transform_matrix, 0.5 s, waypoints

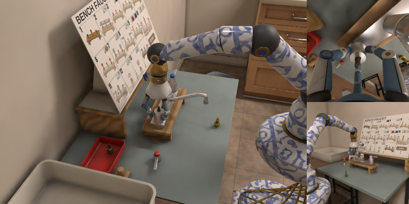R 609 53 111, -1 1 -100, -98 -20 0, 40, tips 0 -28 147, 25 14 146, -24 14 147. Base. Camera 463 954 871, 14 -78 -61, -99 -17 -2
matrix: 0.200 -0.980 -0.005 0.609 -0.980 -0.200 0.014 0.053 -0.015 0.002 -1.000 0.111; gripper: 0.040; thumb: 0.000 -0.028 0.147; index: 0.025 0.014 0.146; middle: -0.024 0.014 0.147
base: 0.000 0.000 0.000

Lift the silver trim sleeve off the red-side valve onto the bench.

matrix: 0.200 -0.980 -0.005 0.608 -0.980 -0.200 0.014 0.053 -0.015 0.002 -1.000 0.186; gripper: 0.025; thumb: 0.000 -0.014 0.142; index: 0.009 0.005 0.140; middle: -0.008 0.004 0.139
